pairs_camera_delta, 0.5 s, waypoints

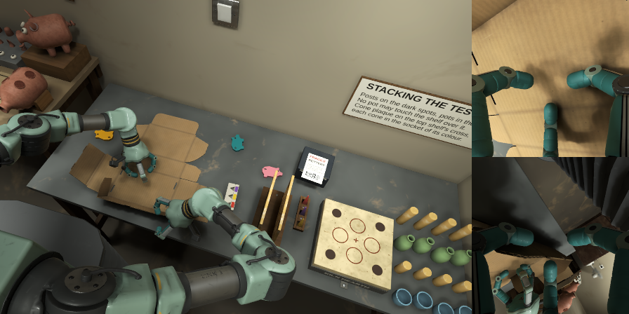R -244 211 1011, -70 36 62, -70 -16 -70, 45, tips 0 -30 133, 26 15 133, -27 15 133. L -343 74 1151, 11 83 55, -99 2 17, 44, tips 0 30 133, 26 -15 133, -26 -14 133. Base. Camera 1034, 6 -54 -84

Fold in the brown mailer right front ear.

R: position x=+4 y=-48 z=+14 rotation rx=-5.1 ry=-1.2 rz=+0.5 thumb thumb_x=+0 thumb_y=-1 thumb_z=+1 index index_x=+1 index_y=+0 index_z=+0 middle middle_x=+0 middle_y=+1 middle_z=+0 | L: position x=-2 y=+7 z=+7 rotation rx=-0.7 ry=+0.4 rz=-0.2 grip=+12 thumb thumb_x=+0 thumb_y=+7 thumb_z=+4 index index_x=+0 index_y=+0 index_z=+0 middle middle_x=-10 middle_y=-4 middle_z=+4 | base forward=+0 left=+0 turn_left=+0.0
